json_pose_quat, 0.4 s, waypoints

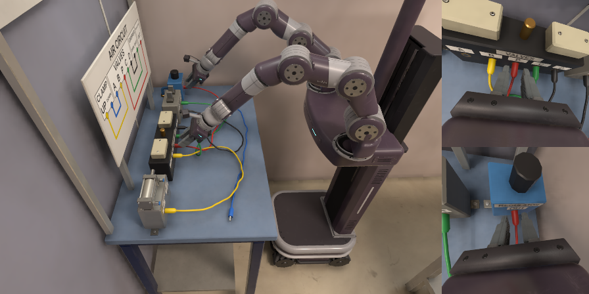R 659 -351 77, 59 -27 -76, 5 -93 36, 28. L 650 69 80, 69 -9 -72, -3 -100 9, 28. Base. Camera 498 835 787, 1 -72 -70, -100 1 -2
{"right": {"position": [0.659, -0.351, 0.077], "rotation": [0.169, 0.934, 0.080, 0.304], "gripper": 0.028}, "left": {"position": [0.650, 0.069, 0.080], "rotation": [0.049, 0.928, 0.004, 0.370], "gripper": 0.028}, "base": [0.000, 0.000, 0.000]}

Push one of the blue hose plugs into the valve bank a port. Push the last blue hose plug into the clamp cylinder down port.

{"right": {"position": [0.621, -0.337, 0.105], "rotation": [0.171, 0.938, 0.006, 0.301]}, "left": {"position": [0.615, 0.100, 0.107], "rotation": [0.010, 0.928, 0.102, 0.358]}}
